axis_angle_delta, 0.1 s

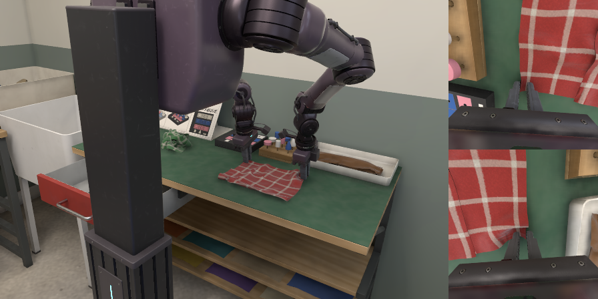R 583 -117 837, 24 1 -97, 97 4 24, 13. L 574 120 837, 24 1 -97, -97 -4 -24, 13. Base. Camera -536 -554 1404, 76 53 -38, 58 -81 2

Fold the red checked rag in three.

right position: -0.1 0.0 -0.2; rotation: 0.32 0.95 -0.04 0.1; gripper: 1.3
left position: -0.2 0.0 -0.2; rotation: -0.38 0.81 -0.45 0.1; gripper: 1.3
base: 0.0 0.0 0.0
